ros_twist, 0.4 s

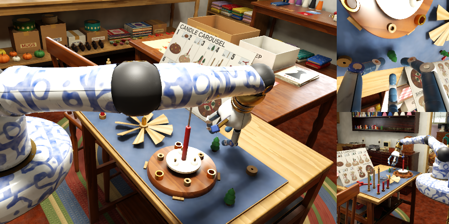R 637 -128 98, 11 39 -91, 24 88 41, 40, tips 0 -28 147, 24 14 147, -25 14 146. Base. Camera 83 -640 606, 48 70 -52, 85 -52 9

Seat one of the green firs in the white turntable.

twist: {linear: {x: 0.012, y: 0.020, z: -0.053}, angular: {x: 0.00, y: 0.00, z: 0.00}}
gripper: {position: 0.040}
thumb: {thumb_x: 0.000, thumb_y: 0.000, thumb_z: 0.000}
index: {index_x: 0.000, index_y: 0.000, index_z: 0.000}
middle: {middle_x: 0.000, middle_y: 0.000, middle_z: 0.000}
cmd_vel: {linear: {x: 0.000, y: 0.000}, angular: {z: 0.000}}
